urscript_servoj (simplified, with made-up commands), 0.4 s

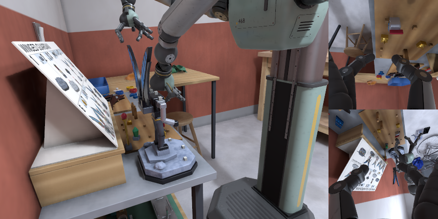R joints 127 73 -109 97 -78 38 -38, 522 -353 345, 18 56 -81, -95 33 2, 56, tips 0 -38 145, 23 101 131, 0 36 147, -23 101 131. L joints 97 14 -116 101 -34 3 -2, 479 -120 94, 1 -51 -86, 100 0 1, 32, tips 0 26 145, 23 -101 131, 0 -24 147, -23 -100 132. Torso joints 746. Base. Camera 706 629 345, -29 -89 -34, -94 34 -8
right: servoj([2.2167, 1.2816, -1.8954, 1.6960, -1.3645, 0.6649, -0.6658])
right: rq_move(141)
right: set_thumb([0.000, -0.038, 0.145])
right: set_index([0.023, 0.101, 0.131])
right: set_middle([0.000, 0.036, 0.147])
right: set_ring([-0.023, 0.101, 0.131])
left: servoj([1.6949, 0.2382, -2.0283, 1.7582, -0.5940, 0.0563, -0.0415])
left: rq_move(191)
left: set_thumb([0.000, 0.026, 0.145])
left: set_index([0.023, -0.101, 0.131])
left: set_middle([0.000, -0.024, 0.147])
left: set_ring([-0.023, -0.100, 0.132])
set_torso([0.746])
set_base([0.000, 0.000, 0.0000])

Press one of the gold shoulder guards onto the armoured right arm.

right: rq_move(140)
right: set_index([0.023, 0.103, 0.129])
right: set_middle([0.000, 0.036, 0.146])
right: set_ring([-0.023, 0.102, 0.129])
left: servoj([1.6647, 0.1955, -2.0346, 1.7030, -0.5875, 0.0608, -0.0630])
left: set_thumb([0.000, 0.025, 0.145])
left: set_index([0.023, -0.103, 0.129])
left: set_ring([-0.023, -0.104, 0.128])
set_base([0.000, 0.000, 0.0001])
